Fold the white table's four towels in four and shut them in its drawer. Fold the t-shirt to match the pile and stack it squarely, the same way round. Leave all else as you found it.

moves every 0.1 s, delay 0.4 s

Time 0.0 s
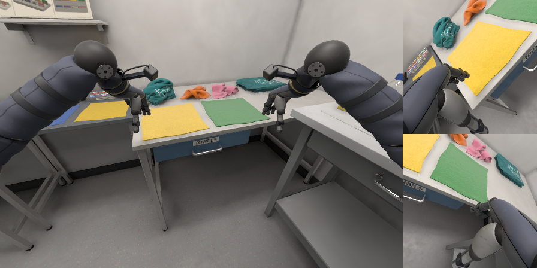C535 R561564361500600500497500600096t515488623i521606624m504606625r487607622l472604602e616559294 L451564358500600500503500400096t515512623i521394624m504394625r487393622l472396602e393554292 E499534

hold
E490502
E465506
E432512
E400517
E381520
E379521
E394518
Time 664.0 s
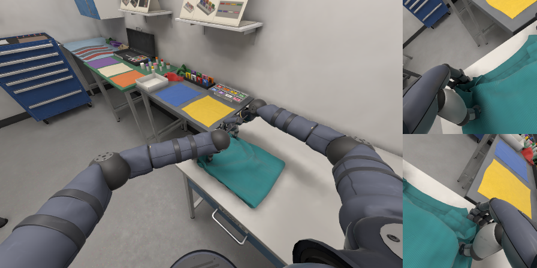C546 R537641384500599489426507567042t516524624i521579625m504584625r488584622l472586609e602583311 L505641348512599498574490433030t516470622i520428624m504420624r487418622l474419611e445585296 E486545

R502500498499500499500t498483505i500504501m500503501r500501500l500501500 Lt498524506i501492502m500497502r500499500l500501500
R502501499t498477505i500509502m500507502r500506500l500505500 L501501499499500499500t498519503i501494501l500501500
R501501499i500506502m500503501r500503499l500503500 L501501499t499509501i500502500m500503500r500503500l500503500
R501501498t499486502i500503501 L501500499499500499500
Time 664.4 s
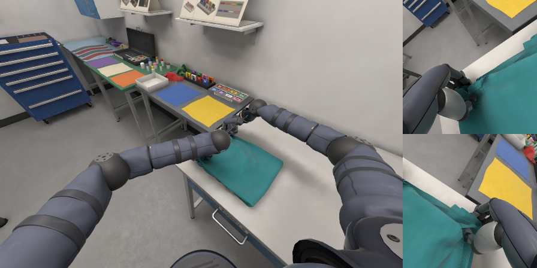C546 R537641384501599488426508567008t517545618i521566624m504569623r487571622l472573609e602583311 L505641347513599498573489433013t517459619i520433624m504429624r487426622l473423610e445585296 E486545

R502501498499500499500t500496501i500498500m500498500r500497500l500497500 L502500498t500492499m500501499r500506500l500505500
R502501498t500505500m500499500r500494500l500493500 L502501498499500499500t502477495i500508498m500504498
R501501499499500499500t501516498i500494499m500498500 Lt503463489i500516496m500507498
R501501499499500499500t502527492i500488497m500495499 L501500500499500499500t505459482i499521493m500511497r500502500l500502500
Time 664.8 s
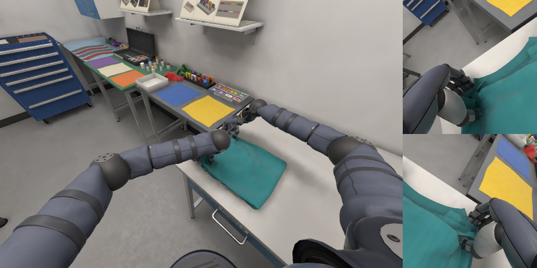C546 R538641383501599487426510567033t515525624i521572625m504573625r487574622l472576609e603582311 L506641346514599497573488433042t515483625i521425625m504426626r487425622l473424609e445585296 E486545

R501501499499500499500t504537484i500481494m500490497r500498500 L501500499499500498500t504470485i499517494m500510497r500504500l500504500
R501501499499500499500t504533484i500481494m500489497r500497500l500497500 L501500499499500498500t502480490i499515495m500509498r500506500l500506500
R501500499498500498500t503523488i499484494m500491497r500496500l500496500 L501500499498500499500i500516495
R502500499498500498500i499482494m500492498r500496500 L501500499498500498500i500517495m501507499r500504500l500504500
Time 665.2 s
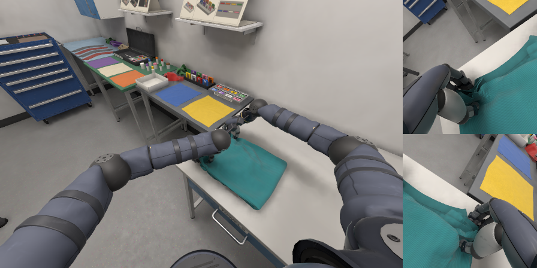C546 R539641382503599486426511567030t515526624i521570625m504571625r487569622l472570609e603582311 L507641346515599495573486433016t516464621i521434624m504431624r487431622l473428609e445586296 E486545

R501501499498500498500t503518491i499482494r500496500l501496500 L501501499498500498500t502483492r500504500l500504500
R501501499t502515493i500484495m500493498r500497500e500496501 Lt501487494i500514496m500506499
Rt502512496i499486496m500494499r500497500l500497500 Lt501491497i500511497m500504499r500503500l500503500
Rt501507498i499489497m500495499r500497500l500498500 Lt500496499i500509498m500503500r500502500l500502500
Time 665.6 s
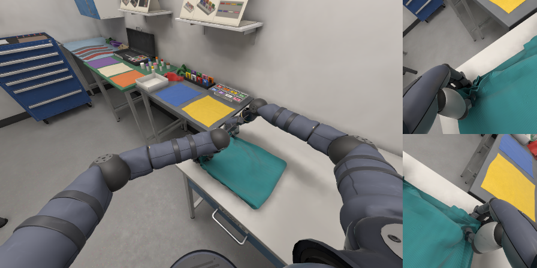C546 R539641382505599484427514567002t517547618i521564624m504564623r487565621l472567610e602582311 L507641345517598493573483434002t517454618i520437623m504437623r487436622l473434609e445586296 E486545

Rt500502500i499491498m500496500l500498500 Lt499500501i500506499m500502500r500502500l500502500
Rt500499501i500493498m500497499r500498500l500498500 Lt499502501i500505499m500502500
Rt500496502i500494499m500498500r500498500 Lt499503502i500503500m500501500r500502500l500502500
Rt499495502i500496499 Lt499504502i500502500
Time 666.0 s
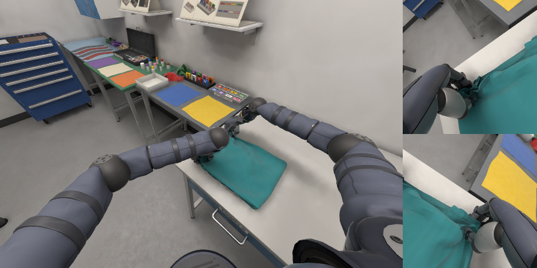C546 R540641381506598483427516566002t517547619i521564625m504564624r487562622l473563610e602581312 L508641345519598492573480434002t517455620i521437624m504438624r487440622l473438609e445586295 E486545

Rt499494502i500497499m500499500 Lt499504502i500501500
Rt499495502 Lr500501500
Rt499495502i500499500 Lt499502501l500501500
hold
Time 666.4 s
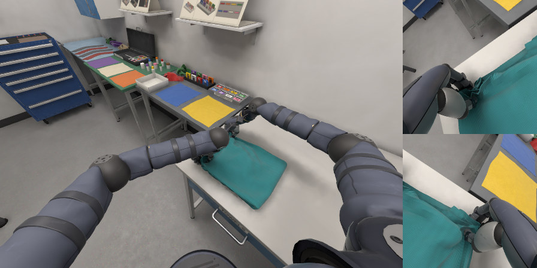C546 R540641381506598483427516566004t516544621i521563625m504563625r487559622l472561609e602581312 L508641345519598492573480434005t516459622i521439625m504438625r487442622l473440609e445586295 E486545

Rt500497501m500501500 Lt499502500
Rr500499500l500499500 Lr500501500
hold
Rt500498501
hold
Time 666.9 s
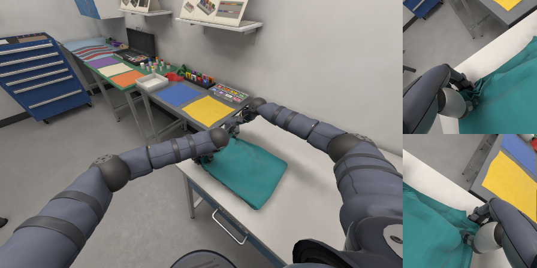C546 R540641381506598482427517566010t515537623i521562625m504563625r487558622l472560609e602581312 L508641345519598492573480434009t515463624i521439625m504439625r487443622l473442609e445586295 E486545

Rt500498501i500501500
hold
Ri500501500 Lr500499500
Rt500497500i500499500m500499500r500502500l500502500 Lt500502501m500500501r500497500l499498500
Rt499500500i500499500m500501500r500501500l500501500 Lt500501500m500499500r500499500l500499500
Rt500507498i500495499m500498500 Lt501493498i500504499m500501499
Rt501515495i500492497m500496499 Lt501486496i500507498m500504499l500501500
Rt502519492i499490496m500495498 Lt501485495i500508498m500504499
Rt503525489i499487495m500493497r500499500l500499500 Lt502480491i499511496m500505498
Rt503524488 Lt502477489i499513495m500506497r500501500l500501500
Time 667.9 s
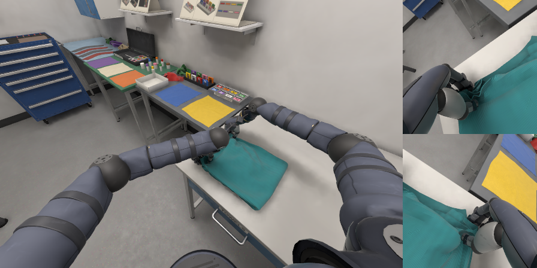C546 R540641381507598482427517566012t515536624i521562625m504563625r487558622l472560609e602581312 L508641345519598492573480434011t515465624i521439625m504438625r487442622l472441609e445586295 E486545

Rt505531482i499482492m501491496 Lt504471485i499517493m500508497
Rt505532481i499480492l500499500 Lt504470483i499518492m501508497
Rt506533480i500479491m501490496 Lt505466480i499520491m501510496r500501500l500501500
Rt506533480r500499500 Lt505465479i500522491r500502500
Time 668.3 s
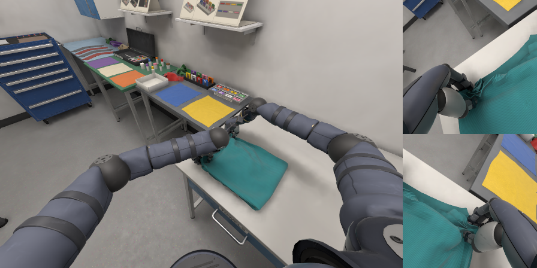C546 R540641381507598482427517566003t515542622i521559624m504561624r487558622l472560609e602581312 L508641345519598492573480434003t516459623i521441625m504441624r487443622l473441609e445586295 E486545

Ri501478491l500499500 Lm500510496l500501500
Rt505533479m500489496 Ll500501500
Rt504534479r500499500 Lt507465479i504523490m501511496r500501500l500501500
Ri490483492m500488495r500498500l500499500 Ll500501500
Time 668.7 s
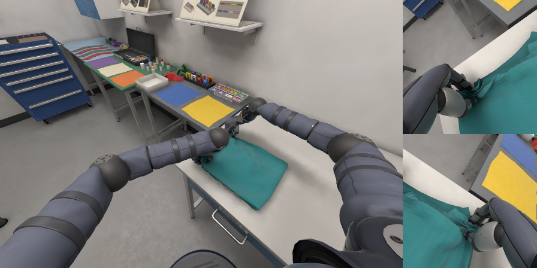C546 R540641381506598483427517566001t515544622i519560625m504560624r487557622l472559609e602581312 L508641345519598492573480434001t515458622i518441624m504441624r487444622l473442609e445586296 E486545

Ri490484493 Lr500501500l500501500
Ri491482492m501487494l500498500 Lt505464478i500524489m500511495r500501500l500501500
Ri495479491 Ll500501500
Rt509531481
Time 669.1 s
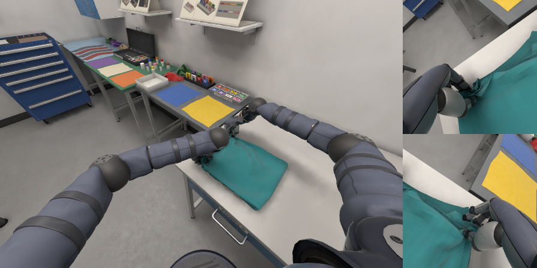C546 R540641381506598483427517566000t515546621i530555624m504561625r487556622l472558609e602581312 L508641345519598492573480434001t514458622i516441625m504442624r487446622l473443609e445586296 E486545

Ri499478490m501486494 Lm501512495r500501500l500501500
R500500500i493483492m500485494r500499500 L500499500
R499497500500500501500 L500496500501500500500
R500493501i496481491 L500492501501500501500
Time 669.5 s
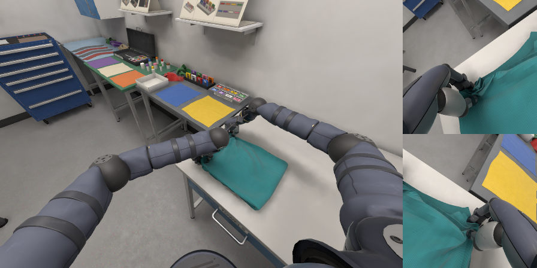C546 R540641381506598483427517566000t509548620i521558625m503562625r487555622l472556609e602581312 L508641345519598492573480434001t517458623i523441625m504442625r487446622l473445609e445586296 E486545

R500487501501500501500i498480490 L500487501502501502500e499490503
R500483501501500502500l501499500 L500484500503501502500e498488504
R500482500501500502500 L499483499503501501500e498489504
R499483500501500502500 L499483500502501501500e498485505
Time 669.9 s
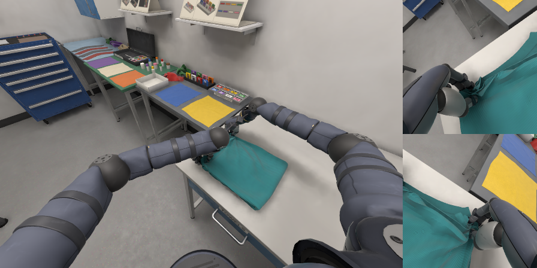C546 R540640381506598483427516566000t508550619i522555624m502563626r487554622l472556609e602581312 L508640345519598492573481434001t518458623i524442625m505442625r487447622l473445609e445586296 E486545

R499482501501500502500 L499482501502501502500e499480506
R499484501501500502500 L500484500502501502500e499484504
R500487500 L500487499502501502500
R500491499 L500492499
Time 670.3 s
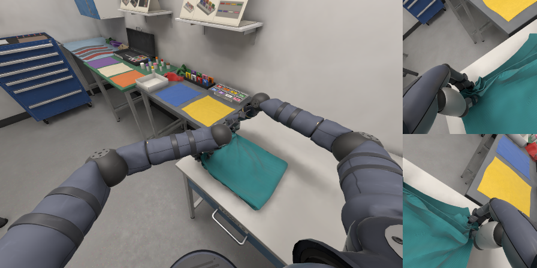C546 R539634381504599484427514567000t508550619i522555624m502563626r487554622l473555609e604579311 L507634345517599496572485432001t518458623i524442625m505442625r487447622l473446609e444582297 E486545

L500496500
hold
hold
hold
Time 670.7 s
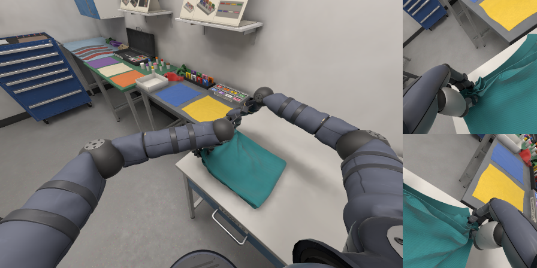C546 R539628382501599485426511567000t508550619i522555624m502563626r487554622l473555609e605577311 L507627345514599499572489431001t518458623i524442625m505442625r487447622l473446609e443575299 E486545

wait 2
R501494499501500501500 L501494499501501501500
R503487498502500502500 L502488497502502501500
R505480496503500503500 L504481496503502502500
R505476495503500504500 L505477495504502503500e504479504
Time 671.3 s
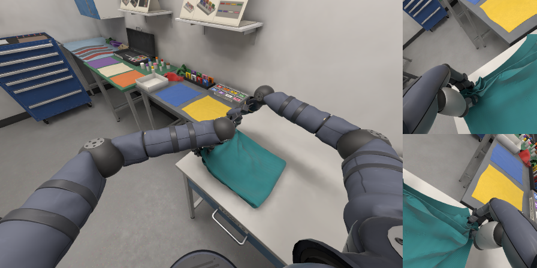C546 R539627382501599485426511567000t508550619i522555624m502563626r487554622l473555609e605576311 L507626345513599499571489431001t518458623i524442625m505442625r487447622l473446609e444575299 E486545

R505475495503500504500 L505475494504503503500e502474504
R506475495503500503500 L505475494504503503500e504477503
R505475495503500503500 L505475495504503503500e505480502
R505475495503500504500 L505475495503503503500e503478501
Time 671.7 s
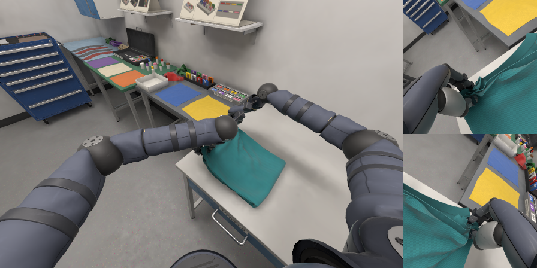C546 R540622381499599488426507567000t508550619i522555624m502563626r487554622l473555609e608575309 L508621344512599501570493429001t518458623i524442625m505442625r487447622l473446609e444572299 E486545

R505475495503500504500e506494496 L505475495503503503500e504473501
R505476495503500503500e509493493 L505475495504503503500e504475501
R505476495503500503500 L505475495504503502500e503480499
R504474495503500504500 L504475495503503502500e503476498
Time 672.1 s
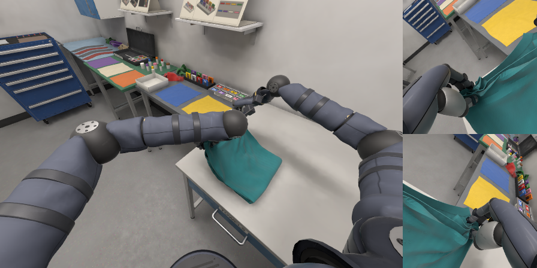C546 R542611379493599493426500567000t508550619i522555624m502563626r487554622l473555609e613571305 L510610342507599507567501426001t518458623i524441625m505442625r487447622l473446609e446562301 E486545

R504474495503500503500 L504475495503502503500e504472497
R505474495503500503500 L504474495504502503500e506475497
R505475496503500504500 L505475495504503503500e506476496
R505476496502500504500 L505476495503503502500e505473494
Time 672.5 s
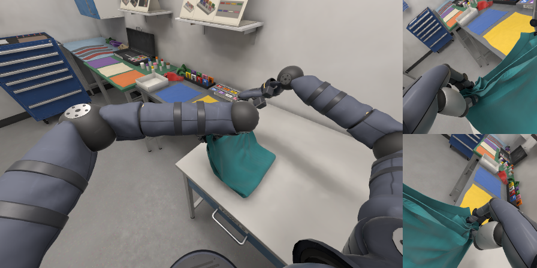C546 R544599377488599497426493567000t508550619i522555624m502563626r487554622l473555609e617568302 L512599341503599512564507423001t518457623i524441625m505442625r487447622l473446609e448551301 E486545

R504475496503500503500 L504475496503502502500e505473493
R504474495503500503500 L504475496504502503500e505473492
R504475495503500503500 L504475495504503503500e505473491
R504475495503499503500 L504475495504503502500r500501499e504478492
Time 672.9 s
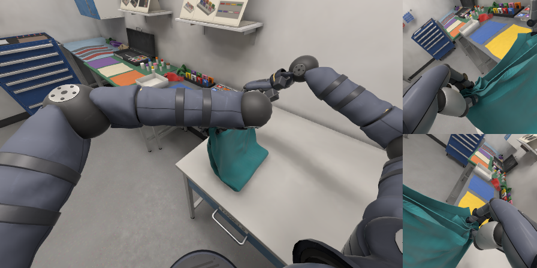C546 R546589375482598502427486567000t508550619i522555624m502563626r487554622l473555609e620565299 L514589339500598518560514421001t518457623i524441625m505442625r487447622l473446609e450540299 E486545

R504475496503499503500 L504474495503502502500t503464478e504476490
R504475496503500503500 L503475496503502503500e506473487
R504475496503500503500 L504475496504503503500e505477488
R504475496503500503500 L504475495504503502500e503484491
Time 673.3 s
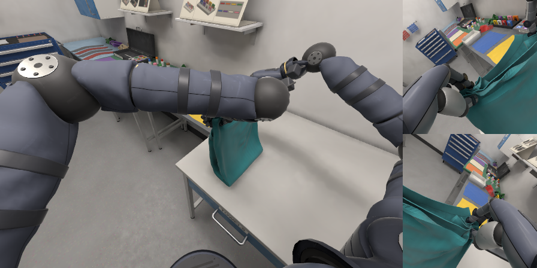C546 R548578374478597506428479566000t508550619i522555625m502563626r487554622l473555609e622562296 L516578337497597523556521420001t518457623i524441625m505442625r487447622l473446609e452528296 E486545

R503480497502500503500 L503480496503502502500e502487493
R502487498501500502500 L501487498e502488493
R501493499 L500494499e501492495
hold
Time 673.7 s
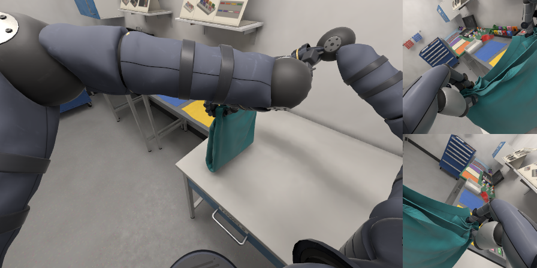C546 R550567372473596511429473564000t508550619i522555625m502563626r487554622l473555609e624560295 L518566336494596529552527419001t519457623i524441625m505442625r487448621l473446609e455518291 E486545

L500499500
hold
Li496525489
hold
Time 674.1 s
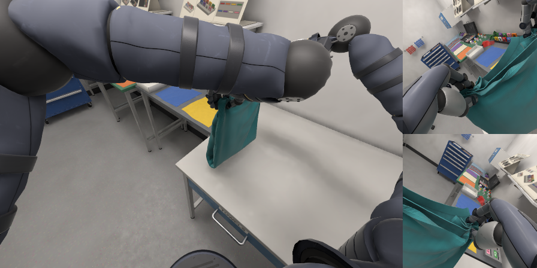C546 R551560371470595513429469564000t508550619i522555625m502563626r487554622l473555609e624559294 L519560335493595531550531419001t519457623i524441625m505442625r487448621l473446609e456513288 E486545

hold
Li499526488m500512494l500501500
Lt504464477
hold
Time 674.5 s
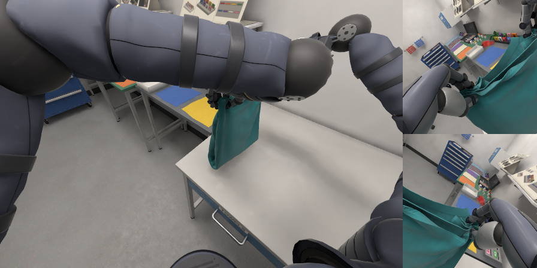C546 R551560371470595513429469564000t508550619i522555625m502563626r487554622l473555609e624559294 L519560335493595531551530419001t518457622i523441626m505442625r487448621l473446609e456513288 E486545

hold
hold
hold
hold
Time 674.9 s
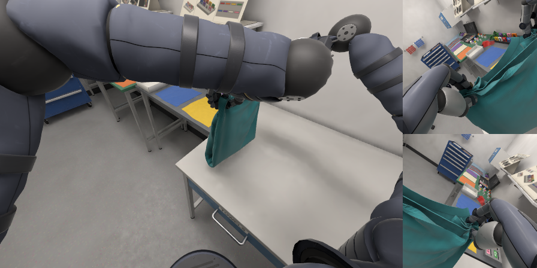C546 R551560371470595513429469564000t508550619i522555625m502563626r487554622l473555609e624559294 L519560335493595531551531419000t518457623i521441626m504443625r487448621l473446609e456513288 E486545

hold
hold
hold
hold
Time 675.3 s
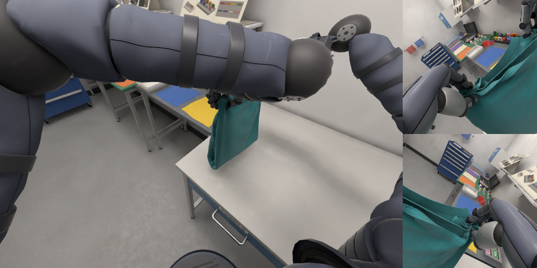C546 R551560371470595513429469564000t508550619i522555625m502563626r487554622l473555609e624559294 L519560335493595531551530419000t518457623i521441626m504443625r487448621l473446609e456513288 E486545

hold
hold
hold
hold
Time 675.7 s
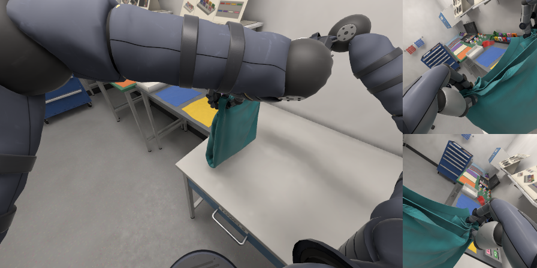C546 R551560371470595513429469564000t508550619i522555625m502563626r487554622l473555609e624559294 L519560335493595531551530419000t518457623i521441626m504443625r487448621l473446609e456513288 E486545

hold
R500498497501503500500 L496498501501502500500
R500495495501506501500 L492495503502505501500
R500492493502509501500 L488492504502507501500
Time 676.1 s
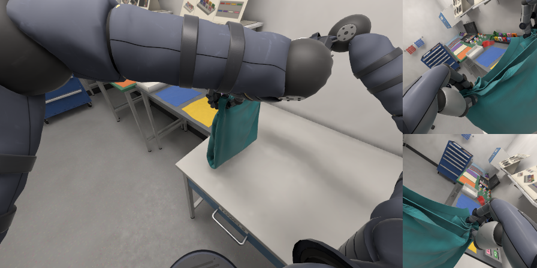C546 R551560371470595513429469564000t508550619i522555625m502563626r487554622l473555609e624559294 L519560335493595531551530419000t518457623i521441626m504443625r487448621l473446609e456513288 E486545

R499491492502511501500 L485491506502508501500
R498491491502512501500 L484492508502508501500
R497492492502512502500 L484492509502508501500
R497493493502512502500 L484493510502508501500
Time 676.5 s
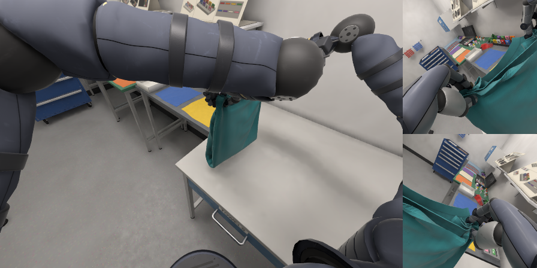C546 R551559370470594515434468568000t508550619i522555624m502564627r487554622l473555609e625559293 L517559336493594533546532417000t518457623i521441626m504443625r487448621l473446609e453512288 E486545

R496494493502512501500 L485494511502508501500
R495495493502512501500 L485495512503508500500
R493495494502511501500 L484496513503508500500
R491496495503511501500 L483496514503508500500e475502496
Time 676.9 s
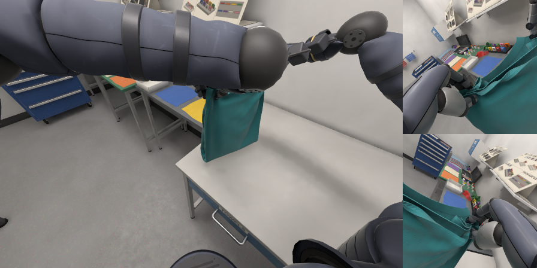C546 R550556367472593524448464578000t508551619i522555624m502564627r487554622l473555609e628557289 L510555340496593537535536413000t518457623i521441626m504443625r487448621l473446609e443511287 E486545

R490496496503512500500m502483492 L483496515503508501500
R489497496503512500500 L483495515503508501500
R488497496503512501500 L483497515503508500500
R487497496503512501500 L483497516503508500500
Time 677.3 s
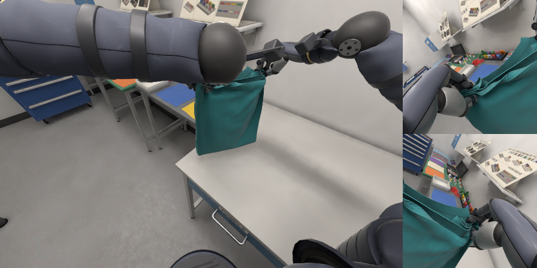C546 R548553365475592531463461584000t507551619i522555624m502564627r487554622l473555609e628557288 L503553345500591540524539411000t518457622i521441626m504443625r487448621l473446609e432513287 E486545

R486497497503512500500 L483498516503507500500
R486498497503512500500 L483498516503507500500
R486498496503512500500 L483498516503508500500e479508494
R486498496502512500500 L483497517504508500500e480508493
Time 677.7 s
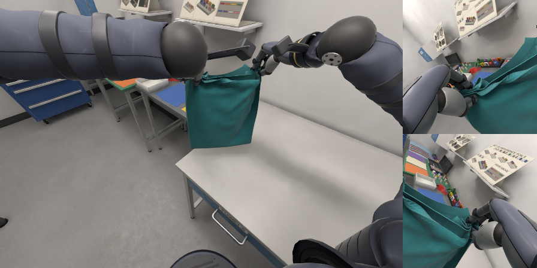C546 R544552363480590540480456588000t507551619i522555624m502564627r487554622l473555609e625557293 L496552352504590544513543411000t518457622i521441626m504443625r487448621l473446609e421515285 E486545

R484499496502512500500 L484498517503508500500e482510495
R483499497502512499500 L485499518502509500500e483511496
R483499497502512499500 L486499520503509499500e485512497
R482499497503512499500 L486499520503508499500e488510497
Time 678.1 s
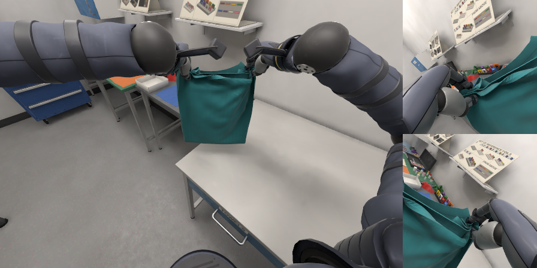C546 R538551362488587547496452588000t507551619i522554624m502564627r487554622l473555609e618557302 L489551359509588547502547412000t518457622i521441626m504443625r487448621l473446609e411519282 E486545

R482499497503511499500 L487499519503508500500
R486499497502509500500e476487514 L490499515502506500500
R490500498501507500500e487482507 L493500510501504499500
Re493490503 L497499504501502499500
